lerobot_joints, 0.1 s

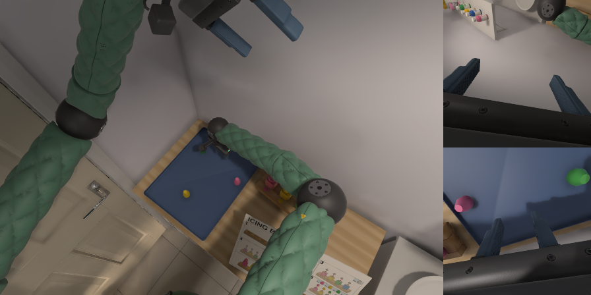R joints 83 27 -110 81 -94 66 -93, 866 -113 111, 0 -1 -100, 52 85 0, 44. L joints 91 -6 -35 87 -95 97 -115, 660 -280 911, 0 -75 -67, 42 61 -68, 110. Torso joints 921. Base. Camera 335 -315 1169, 46 17 -87, 25 -97 -6
{"right_j1.pos": 82.8, "right_j2.pos": 27.4, "right_j3.pos": -110.1, "right_j4.pos": 80.7, "right_j5.pos": -93.7, "right_j6.pos": 65.9, "right_j7.pos": -93.1, "right_grip.pos": 40, "left_j1.pos": 91.0, "left_j2.pos": -5.6, "left_j3.pos": -34.8, "left_j4.pos": 86.7, "left_j5.pos": -94.6, "left_j6.pos": 96.7, "left_j7.pos": -114.6, "left_grip.pos": 100, "t1.pos": 920.8, "forward.pos": 0.0, "left.pos": 0.0, "turn_left.pos": 0.0}

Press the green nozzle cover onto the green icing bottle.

{"right_j1.pos": 81.3, "right_j2.pos": 21.8, "right_j3.pos": -109.2, "right_j4.pos": 74.8, "right_j5.pos": -93.3, "right_j6.pos": 66.1, "right_j7.pos": -94.7, "right_grip.pos": 40, "left_j1.pos": 91.0, "left_j2.pos": -5.7, "left_j3.pos": -34.8, "left_j4.pos": 86.7, "left_j5.pos": -94.6, "left_j6.pos": 96.7, "left_j7.pos": -114.6, "left_grip.pos": 100, "t1.pos": 920.7, "forward.pos": 0.0, "left.pos": 0.0, "turn_left.pos": 0.0}
